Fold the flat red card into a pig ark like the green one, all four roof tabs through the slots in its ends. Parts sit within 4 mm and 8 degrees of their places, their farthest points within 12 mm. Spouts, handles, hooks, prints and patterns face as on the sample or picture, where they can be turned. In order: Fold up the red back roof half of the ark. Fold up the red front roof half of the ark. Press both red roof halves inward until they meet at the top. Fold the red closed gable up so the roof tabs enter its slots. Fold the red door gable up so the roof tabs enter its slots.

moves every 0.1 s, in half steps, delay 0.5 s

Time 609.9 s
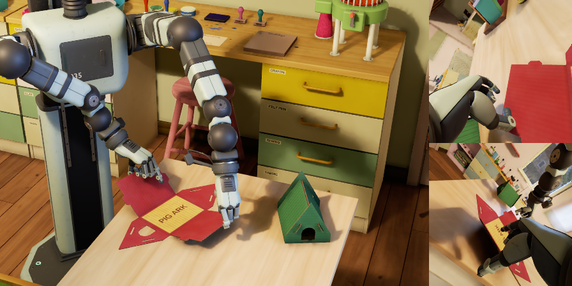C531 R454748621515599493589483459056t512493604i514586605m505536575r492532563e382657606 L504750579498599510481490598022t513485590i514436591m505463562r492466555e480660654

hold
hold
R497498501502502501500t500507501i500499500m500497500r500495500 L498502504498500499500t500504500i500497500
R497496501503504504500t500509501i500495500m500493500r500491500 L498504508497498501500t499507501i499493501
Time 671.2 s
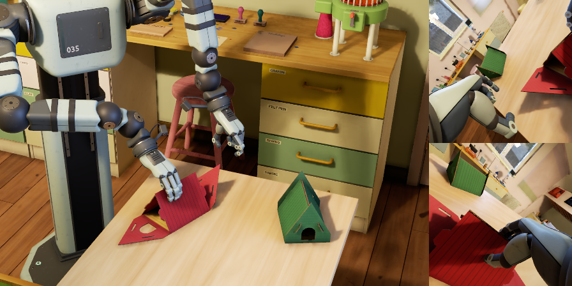C531 R473744599523597489557477421036t512511605i517559605m503561605r489564602e378693607 L508737637496600493427502569034t513493593i513428594m506464562r492467556e483622666

Rr500500499
Ri500499500m500499500
Rt500502500
Rt501504500
hold
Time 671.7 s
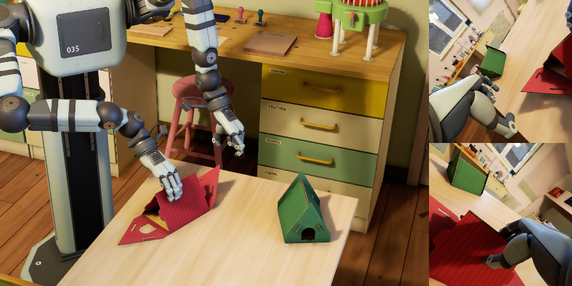C531 R473744599523597489557477421040t512508605i517559605m503562606r489564603e378693607 L508737637496600493427502569035t513493593i513428594m506464562r492467556e483621666

hold
hold
L489500492501502498500t500498498i500502498
L481500481505502496500t500494497i500505497
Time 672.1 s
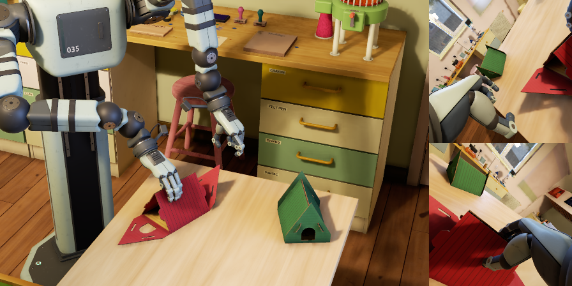C531 R473744599523597489557477421042t511505605i517559605m503562606r489564602e378693607 L508737637496600493427502569035t513493593i513428594m506464562r492467556e483621666

L471504473506502494500t501491498i501508498
L467510469506502494500t500496499i500504499
L473520474506502494500t501496500i501505500
L482528483t501497500i501505500
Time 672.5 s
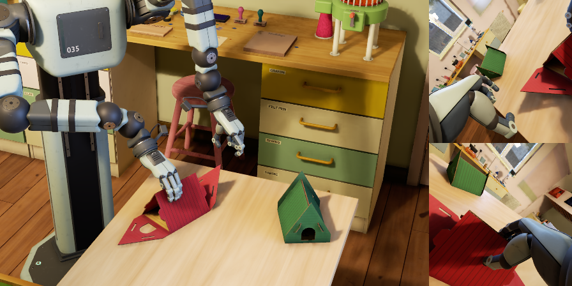C531 R473744599523597489557477421041t512507605i517559605m503562606r489564602e378693607 L508737637496600493427502569034t513493593i513428594m506464562r492467556e483621666

L492526494
L496520500i500502500
Lt500498500
R499498502 L499502502t499501500i500502500
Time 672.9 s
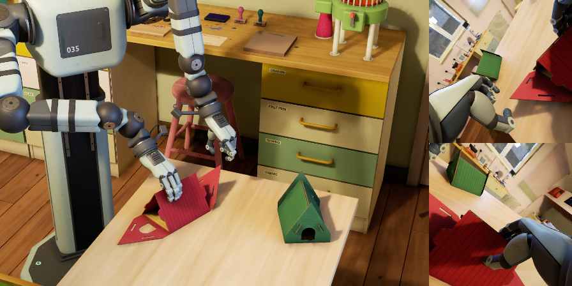C531 R473744599523597489557477421040t512507605i517559605m503562606r489564602e378693607 L502739631499600497429502570024t513486591i513435591m506464562r492467556e475623661

Lt500496498i501506498m500500499r500499498
Lt500500499i500501500m500500501r500499500
Ri501498501m500497500r500497500 L499498502t500499500i499498501
Lt500501501i499496501r500500501
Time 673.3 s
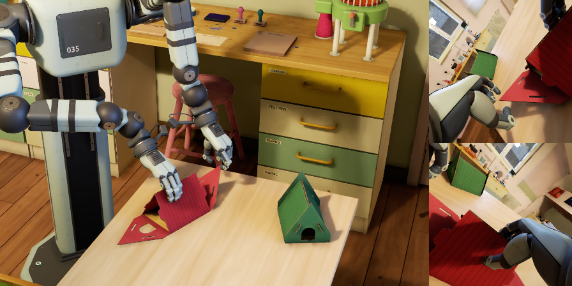C531 R473744599523597489557477421040t512507605i517559605m503562606r489564602e378693607 L500744629500600498429502570019t514483591i514439591m506464562r492467556e473629657

hold
Ri501496500m500496499r500498500 Li500499500
Ri501496499r500497500
Rm500496499
